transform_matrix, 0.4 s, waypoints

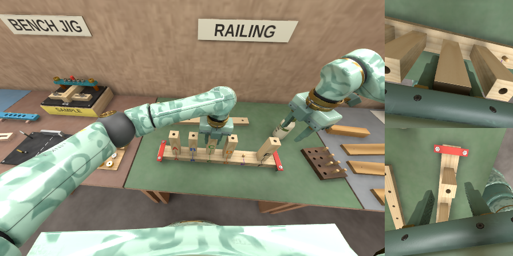R 391 -348 1055, 0 0 -100, -97 -25 0, 53. L 417 -89 962, 0 1 -100, -11 -99 -1, 35. Base. Head -1 52. Camera 125 -2 1417, 62 -1 -78, -2 -100 0
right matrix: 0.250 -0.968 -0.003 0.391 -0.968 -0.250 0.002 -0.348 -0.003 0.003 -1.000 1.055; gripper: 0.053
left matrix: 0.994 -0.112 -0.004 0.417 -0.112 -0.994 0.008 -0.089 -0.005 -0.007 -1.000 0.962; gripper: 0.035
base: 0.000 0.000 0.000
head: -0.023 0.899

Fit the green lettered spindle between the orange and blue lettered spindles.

right matrix: 0.250 -0.968 -0.004 0.391 -0.968 -0.250 0.002 -0.348 -0.003 0.003 -1.000 1.055
left matrix: 0.994 -0.112 -0.005 0.413 -0.112 -0.994 0.009 -0.089 -0.006 -0.008 -1.000 0.936; gripper: 0.000
